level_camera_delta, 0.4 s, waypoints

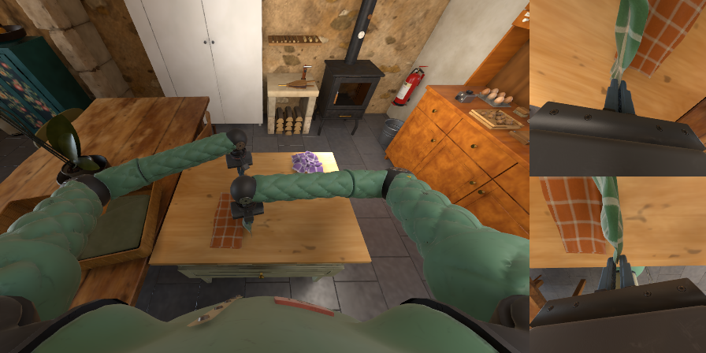R -61 661 322, 0 100 0, 98 0 22, 9. L -112 664 564, 0 100 0, -98 0 -22, 2. Base. Head 0 50. Camera 1609, 0 77 64, 100 0 0

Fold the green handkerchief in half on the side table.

R487500463500523500499 L532501485500523500498
